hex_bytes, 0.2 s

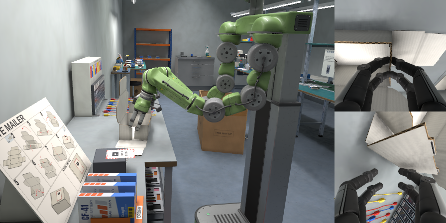R -152 405 1549, -54 82 -20, -65 -55 -53, 44, tips 18 -34 146, 18 26 145, -18 26 145, -18 -26 145. L -146 406 1231, -35 94 1, -3 0 -100, 0, tips 18 6 146, 18 -6 146, -18 -5 145, -18 4 144. Base. Camera 478, 1 26 97, 100 -3 0

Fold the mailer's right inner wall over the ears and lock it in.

8CB85E8627EA7BE872AF38008008008008188068008188068007E88068037FE7FB800800800FFF800800800800800800800800800800800800800800800
